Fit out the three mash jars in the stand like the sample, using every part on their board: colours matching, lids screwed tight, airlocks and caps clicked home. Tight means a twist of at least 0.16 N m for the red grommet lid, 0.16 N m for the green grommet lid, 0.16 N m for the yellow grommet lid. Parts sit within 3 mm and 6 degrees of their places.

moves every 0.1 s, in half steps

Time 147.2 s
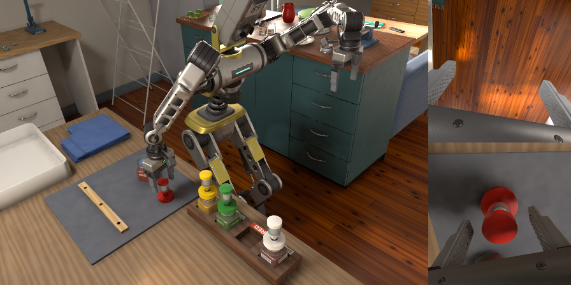C534 R438708496500600500441500419073e483597507 L603643542500600500576500565110e607601613

R500554500
R500546500
R500538500
R501528498
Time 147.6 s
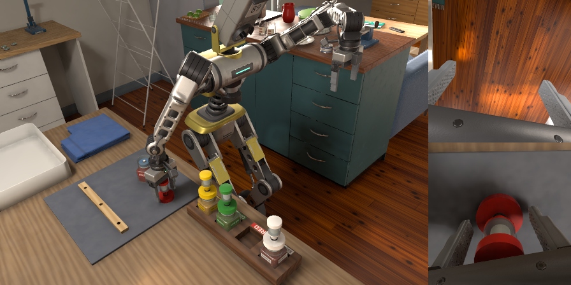C534 R438717496500600500441500419073e477602502 L603643542500600500576500565110e607601613

R500518500500500500477
hold
hold
hold
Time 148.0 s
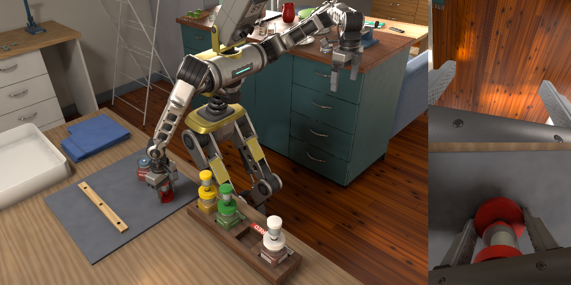C534 R438720495500600500441500419059e475604501 L603643542500600500576500565110e607601613

R500498500
R500480500
R500456500
R499422502500502500500
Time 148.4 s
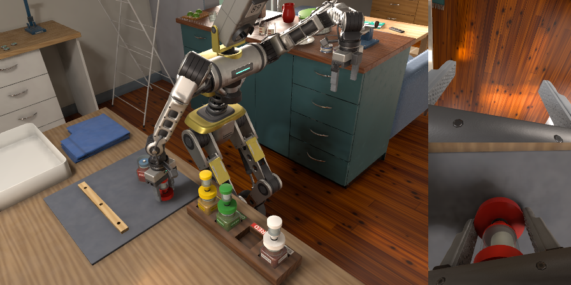C534 R438716495500600500441500419059e478601503 L603643542500600500576500565110e607601613

R495396507500504500500
R486394522500506500500
R473408541503508499500
R458434560503510499500
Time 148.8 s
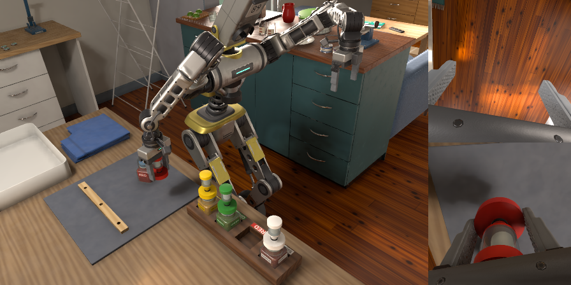C534 R435694500500600500438500422059e487591514 L603643542500600500576500565110e607601613

R444460576500510500500
R436484590500508500500e443478505
R435498592502508501500e426486498
R449508571502506501500
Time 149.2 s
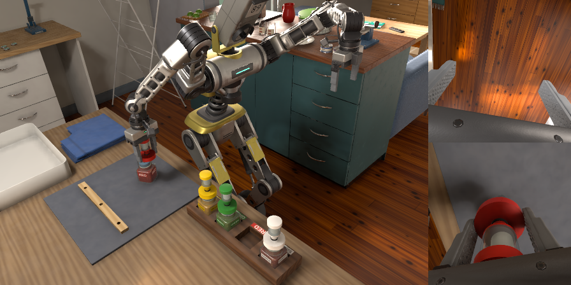C534 R422689518501600499432500426059e475585517 L603643542500600500576500565110e607601613

R466514548502504501500
R485510524
R495504507
hold
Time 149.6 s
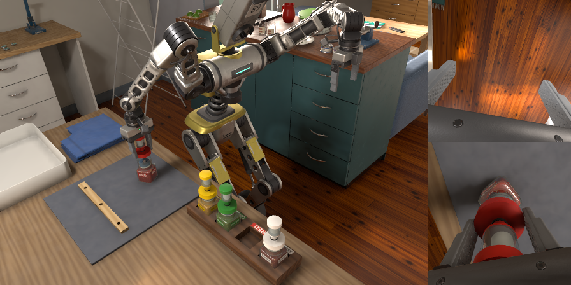C534 R418691525500600500431500428059e468584517 L603643542500600500576500565110e607601613

R500500500
R501500498
R511502485
R523504469500502500500
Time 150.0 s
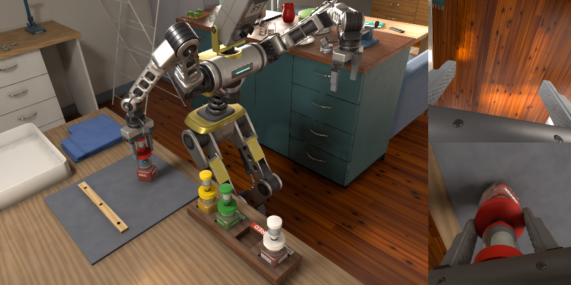C534 R419691522500600500431500428059e469584517 L603643542500600500576500565110e607601613

R540512444500506500500
R553522425500510500500
R556540424500514500500
R548560436498514499500
